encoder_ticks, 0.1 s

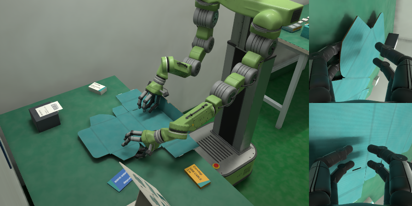R joints -22 -4 49 80 27 -111 49, 601 -31 849, 57 6 -82, 81 9 58, 28, tips 18 -22 147, 18 22 146, -18 22 147, -18 -22 147. L joints 10 39 32 20 71 -74 132, 801 153 843, 58 -59 -56, 39 -40 83, 55, tips 18 35 147, 18 -36 147, -18 -36 147, -18 36 147. Torso joints 582. Base. Camera 1249 984 1830, -45 -65 -62, -83 56 1
1798,2005,2608,2959,2357,782,2604,28,18,-22,147,18,22,146,-18,22,147,-18,-22,147,2164,2489,2411,2281,2855,1208,3554,55,18,35,147,18,-36,147,-18,-36,147,-18,36,147,582,0,0,2048

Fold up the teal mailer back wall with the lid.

1801,1997,2580,2962,2331,838,2581,28,18,-22,147,18,22,146,-18,21,147,-18,-22,146,2164,2489,2410,2281,2856,1208,3552,55,18,35,147,18,-36,146,-18,-36,146,-18,36,146,582,0,0,2048
